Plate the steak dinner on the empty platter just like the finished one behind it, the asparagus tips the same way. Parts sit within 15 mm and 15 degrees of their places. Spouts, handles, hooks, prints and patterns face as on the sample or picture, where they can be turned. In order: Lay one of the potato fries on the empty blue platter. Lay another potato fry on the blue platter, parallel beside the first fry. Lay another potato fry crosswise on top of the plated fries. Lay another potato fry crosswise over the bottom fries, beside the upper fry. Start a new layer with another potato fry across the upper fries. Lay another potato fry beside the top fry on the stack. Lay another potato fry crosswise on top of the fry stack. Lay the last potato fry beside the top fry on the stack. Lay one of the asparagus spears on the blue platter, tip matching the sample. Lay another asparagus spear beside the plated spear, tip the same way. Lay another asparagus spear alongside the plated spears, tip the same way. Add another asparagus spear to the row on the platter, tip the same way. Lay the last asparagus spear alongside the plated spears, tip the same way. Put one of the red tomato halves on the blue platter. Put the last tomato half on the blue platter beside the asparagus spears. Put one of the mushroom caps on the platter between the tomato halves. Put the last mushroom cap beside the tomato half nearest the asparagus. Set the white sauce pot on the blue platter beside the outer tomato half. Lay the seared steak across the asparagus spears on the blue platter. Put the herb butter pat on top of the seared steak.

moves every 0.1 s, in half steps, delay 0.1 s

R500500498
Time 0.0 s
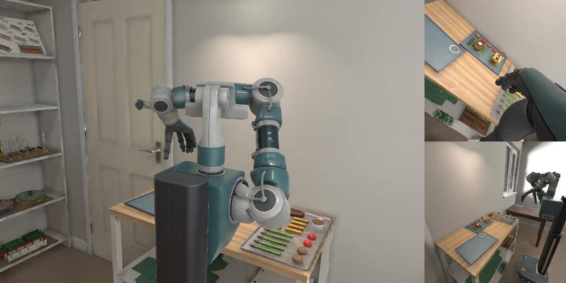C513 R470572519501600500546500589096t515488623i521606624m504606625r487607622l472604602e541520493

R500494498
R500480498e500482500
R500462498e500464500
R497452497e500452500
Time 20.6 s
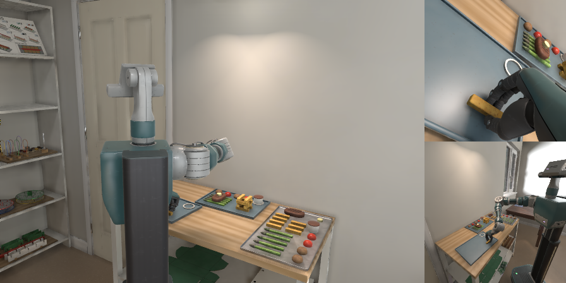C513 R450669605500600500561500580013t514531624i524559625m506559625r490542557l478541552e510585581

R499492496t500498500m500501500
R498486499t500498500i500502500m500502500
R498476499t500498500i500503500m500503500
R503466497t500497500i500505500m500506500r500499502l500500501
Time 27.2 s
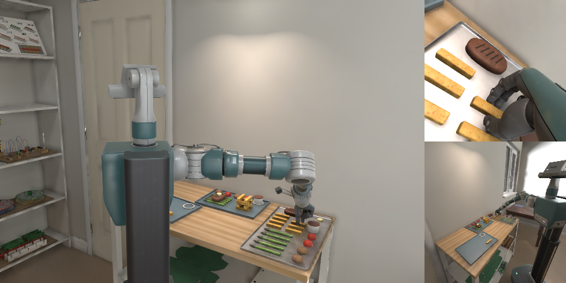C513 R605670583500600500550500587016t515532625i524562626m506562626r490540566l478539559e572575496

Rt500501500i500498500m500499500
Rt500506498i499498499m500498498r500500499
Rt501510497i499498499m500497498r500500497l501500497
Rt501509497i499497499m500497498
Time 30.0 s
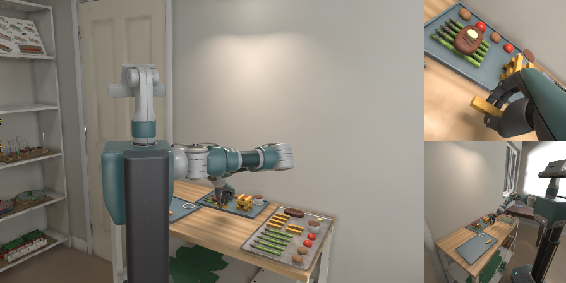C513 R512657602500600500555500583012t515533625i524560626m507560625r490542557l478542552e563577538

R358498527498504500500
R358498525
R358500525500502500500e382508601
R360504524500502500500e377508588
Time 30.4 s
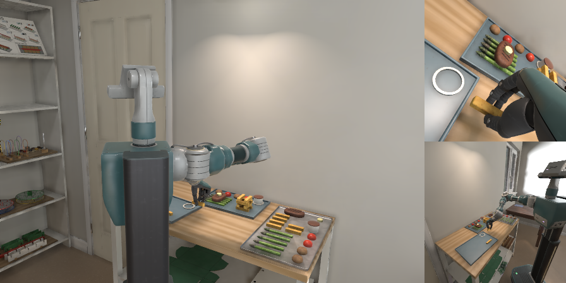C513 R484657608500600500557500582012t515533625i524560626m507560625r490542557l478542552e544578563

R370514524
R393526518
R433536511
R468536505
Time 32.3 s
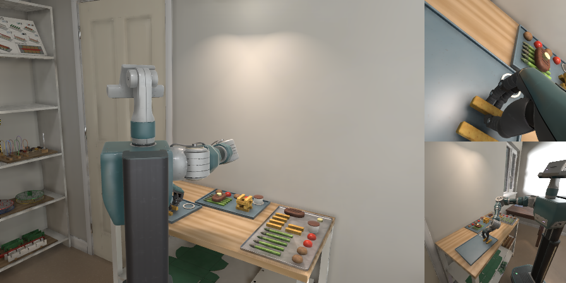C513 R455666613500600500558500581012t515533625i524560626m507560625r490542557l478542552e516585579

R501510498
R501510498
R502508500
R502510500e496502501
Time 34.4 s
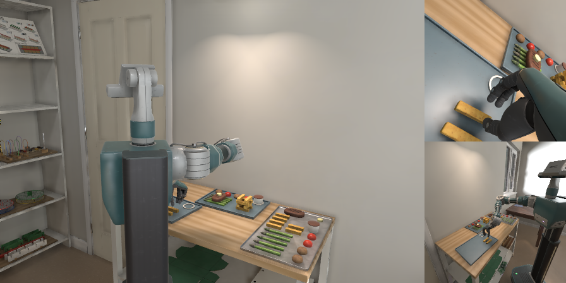C513 R461659612499600500558500581025t515527625i524567626m506566625r490541560l478541554e522583577

R633492461500498500500t500501500r500500502
R636498458500498500500r500500502l500500502
R636500458502496500500
R635500461r500500502
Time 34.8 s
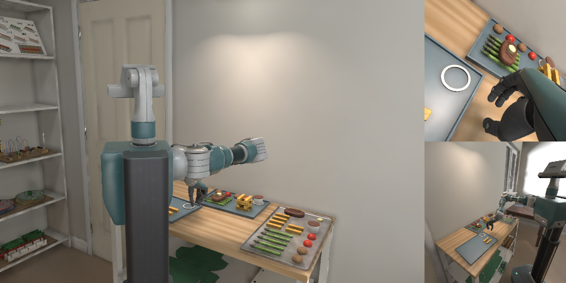C513 R487657605499600500557500582025t515527624i524567625m506567625r490541563l478540556e544579562

R635500461500496500500r500500502l500500502
R635500461
R637500460502498500500r500500502
R637498460502498500500r500499501l501500501
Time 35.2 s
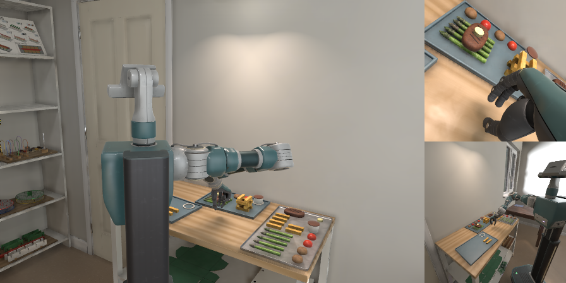C513 R515657597499600500555500584025t515527624i524567625m506567625r490541565l478540558e564578536

R637498460502496500500r500499501e534498346
R637498462502496500500e518502354
R639498462
R637498462502498500500
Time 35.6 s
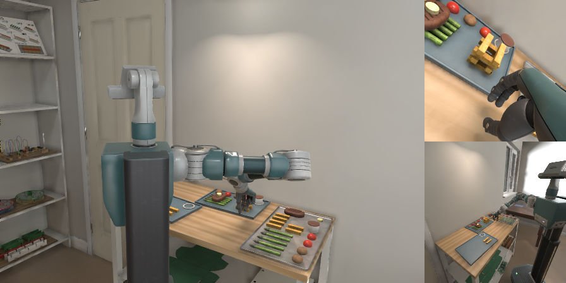C513 R543657590500600500553500585025t515527624i524567625m506567625r490540566l479540559e571577506

R637500462501496498500i500499500
R637498462e491480426
R639498462502498500500
R637500464502498500500e492476467
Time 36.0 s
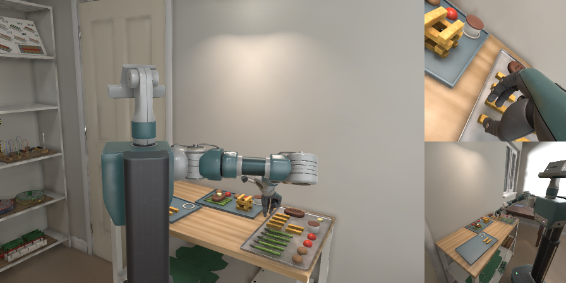C513 R571657582500600500551500586024t515527624i524566625m506567625r490540566l479540559e571574487

R630506466e497476488
R615514471
R581526477501500498500
R546536487
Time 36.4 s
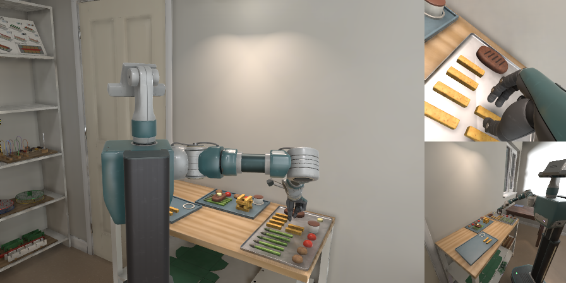C513 R596659575499600500550500587024t515527624i524566625m506567625r490540566l479540559e570569482

R516524496
hold
hold
hold
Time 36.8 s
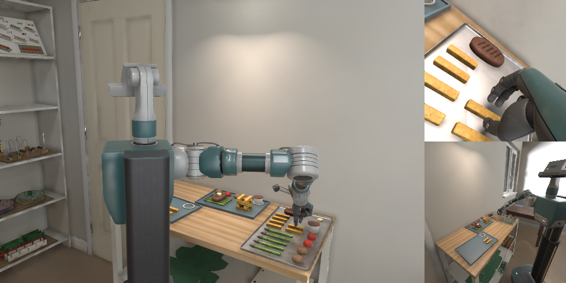C513 R600664574500600501550500587024t515527624i524566625m506567625r490540566l479540559e570569485

hold
hold
R492500502
hold
hold
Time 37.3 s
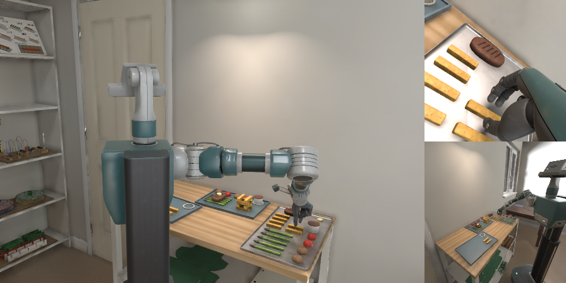C513 R599664574500600501550500587024t515527624i524566625m506567625r490540566l479540559e570569485

R496500499
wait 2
R498502500
R497504503
R497508503
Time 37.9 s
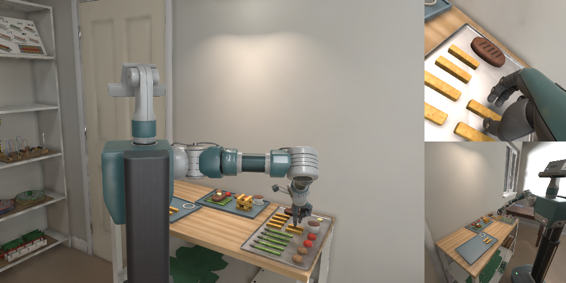C513 R599664574500600500550500587024t515527624i524566625m506567625r490540566l479540559e570569485

R495510503
R496512501
R496512501
R498512499
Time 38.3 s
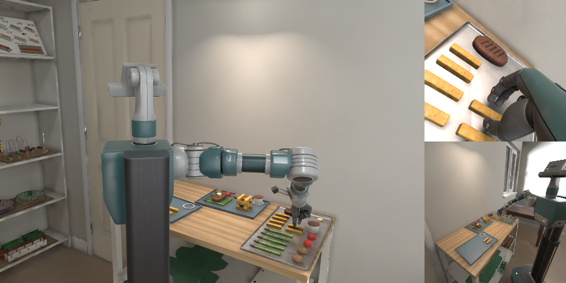C513 R599666575500600500550500587024t515527624i524566625m506567625r490540566l479540559e571570486

R498512499
R498512499
R498510500
R498510500
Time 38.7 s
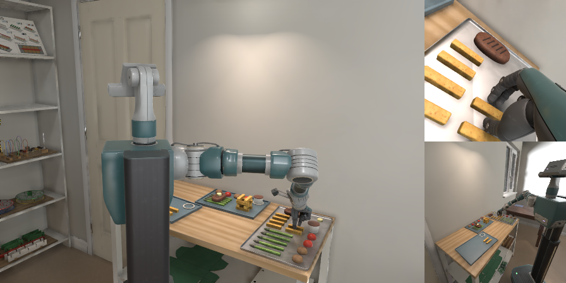C513 R599669575500600501550499587024t515527624i524566625m506567625r490540566l479540559e571572487

R500510500
R500512500
R498500499
hold
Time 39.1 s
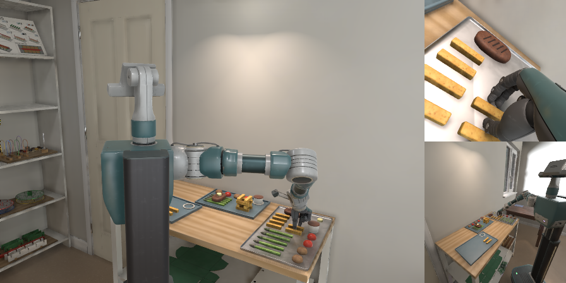C513 R600670575500600501550499587025t515527624i524566625m506567625r490540566l479540559e571572489

Rt501500500
R498498500
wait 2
Rt500502500i500499500m501499500
Rt500505500i500496500m501496500
hold
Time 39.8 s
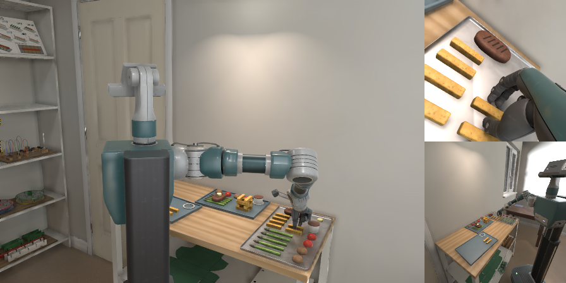C513 R600670575500600500550500587024t515528624i524566625m506567625r490540566l479540559e571572488

Rt500504500i500496500m500496500
Rt500504500i500496500m500495500
Rt499504500i500496500
Rt500499500i500501500m500498500
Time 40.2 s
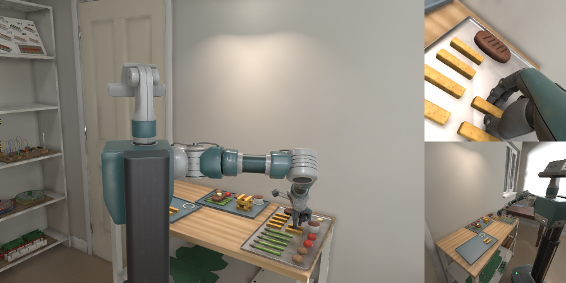C513 R600670575500600501550499587015t516532624i524562625m507562625r490540566l479540559e571572488

Rt500504498i499499499
Rt501508497i499498499m499498498r500500497l500500498
hold
Ri500497499l500500497
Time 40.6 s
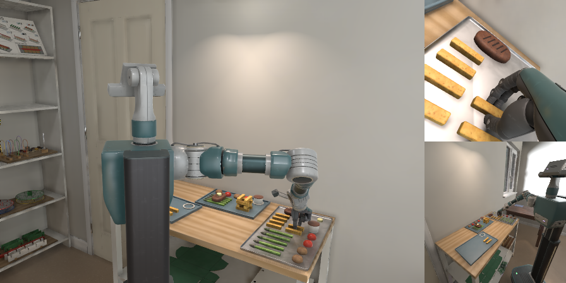C513 R600670575500600500550499587013t515533624i523561625m507561625r490540565l479540559e571572488

Rt500506499i500496499m500497499r500500497
Rl500500498
Rr500500497l500501498
R496490501
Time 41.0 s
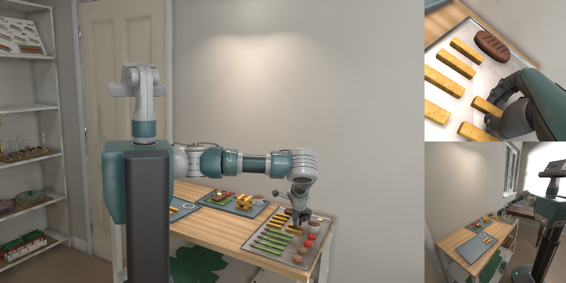C513 R600670575500600501550499587013t515533624i524561625m506561625r491540562l479540556e571572488

R496474501500498500500r500501497l500501498
R486452501500494500500
R463432507500488500500
R431426512500482500500r499501499l500500499
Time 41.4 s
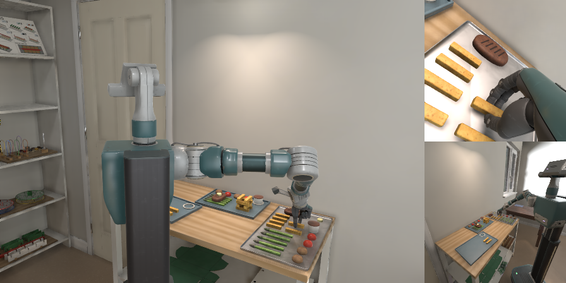C513 R599665575500600500548500588013t515533624i524561625m506561625r491541559l478541553e571569487

R396438520500474500500e495488477
R375460527500470500500
R366478531500466500500
R363492530500464500500
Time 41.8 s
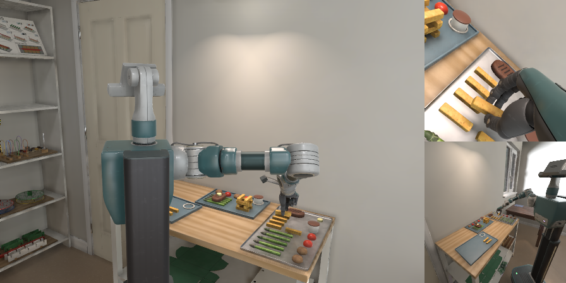C513 R582653579500600501534499594013t515533624i524561625m506561625r490541558l478541553e569566482

R365498529500462500500
R369500528500460500500e508512541
R373500527500460500500e507512550
R377500526500460500500e507512556
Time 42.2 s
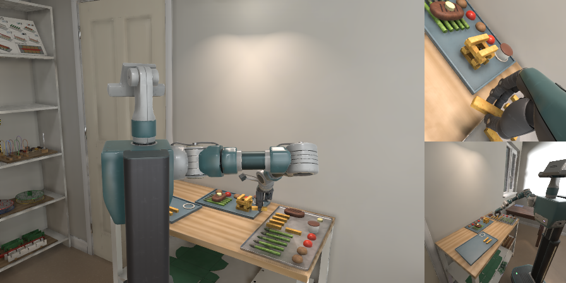C513 R555652585500600500509499600013t515533624i524561625m506561625r490542558l478541553e570567488

R380498524500460500500e505510558
R383498525500460500500e503518565
R382500523500462500500
R383498525500462500500
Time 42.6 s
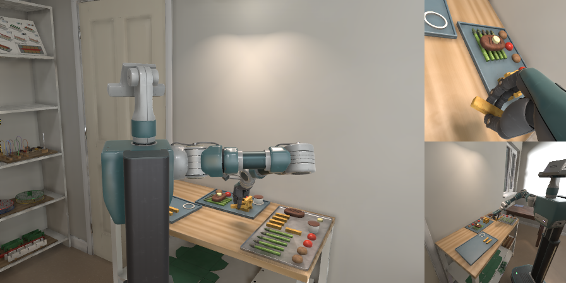C513 R532652590500600500481500598013t515533624i524561625m506561625r490542558l478541553e572570499

R382500523500460500500
R379498526500460500500
R376500525500460500500
R372498525500462500500
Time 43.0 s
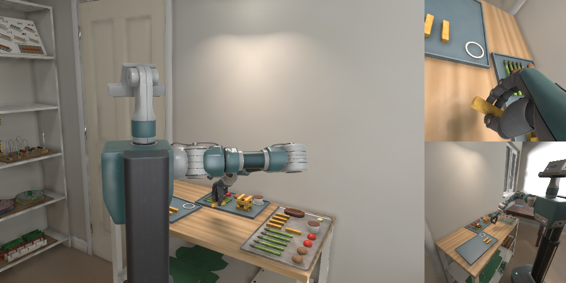C513 R508652595500600500455500589013t515533624i524561625m506561625r490542558l478541553e570574516

R370498526500462500500
R367498527502464500500
R365498527502466500500e440522612
R369504526500468502500
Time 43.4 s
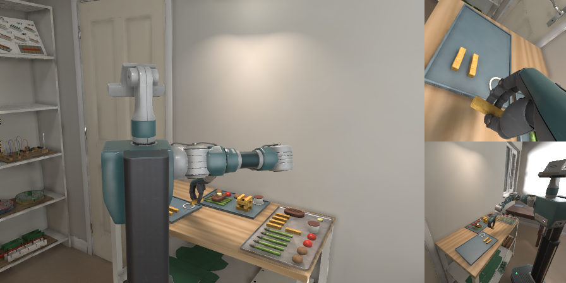C513 R483652601501600500433500575013t515533624i524561625m506561625r490542558l478541553e563580537

R381516526500474502500
R406530518500480500500
R443538509502488500500
R474534502502494500500
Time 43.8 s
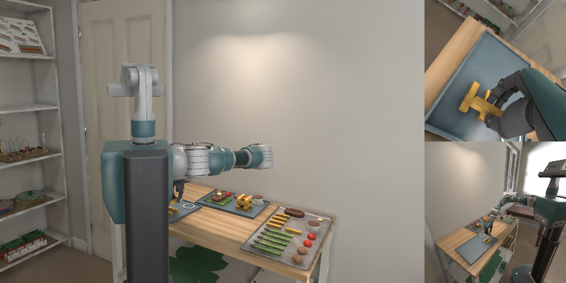C513 R459656607500600499421501561013t515533624i524561625m506561625r490542558l478541553e549584557

hold
R498504499
hold
hold
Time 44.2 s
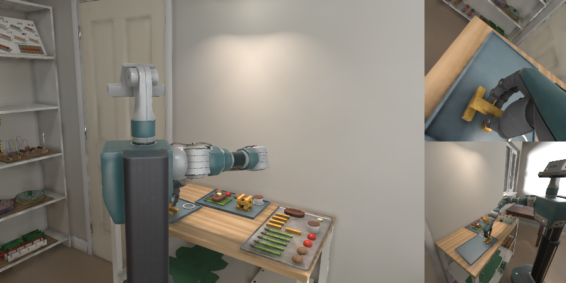C513 R455660607500600500419500558013t515533624i524561625m506561625r490542558l478541553e546587559

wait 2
R501498496
hold
R501498496t502507498r500501499
hold
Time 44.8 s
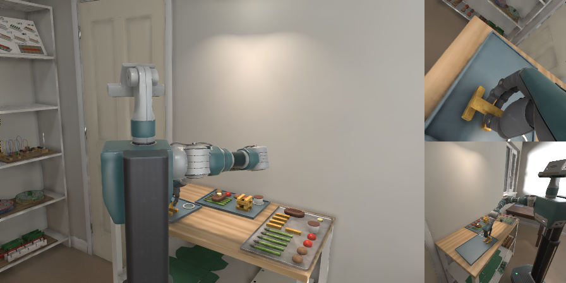C513 R456660607500600500419500559013t515533624i524561625m506561625r490542558l478541553e547586559

hold
hold
R499500496
R500502492
R500506490
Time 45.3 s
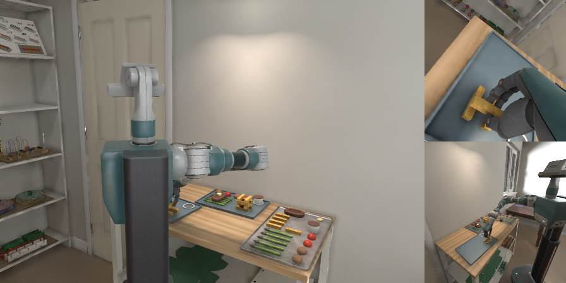C513 R456660607500600500419500559013t516534624i524561625m506561625r490542557l478541552e547586559

R500508490
R498510492
R499510494
R499512496
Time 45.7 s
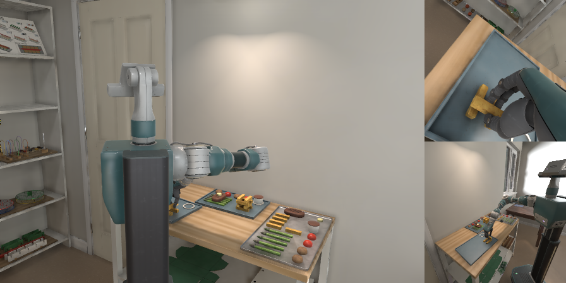C513 R456662606500600500419500559013t516534624i524561625m506561625r490542557l478541552e547587558

R500512498t500506498i499496499
R498510499
R496510501
R499510502
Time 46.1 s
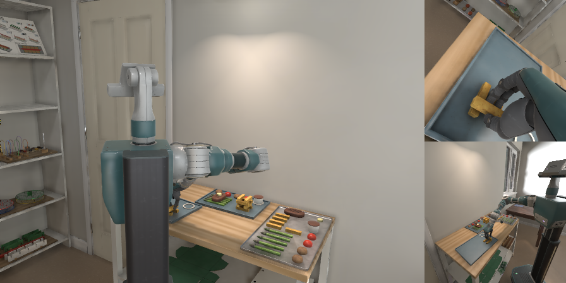C513 R456664606500600500419500559013t516533624i524561625m506561625r490542557l478541552e547588558

R498510500
R500508498
R500498498
R500498498
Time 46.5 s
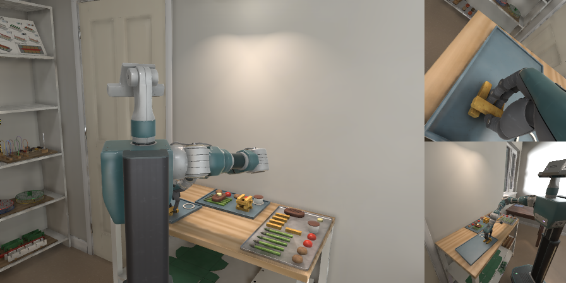C513 R456666606500600500419500559013t515533624i524560625m506561625r490542557l478541552e546589559

hold
R497500497
hold
hold
R499498496m500498500
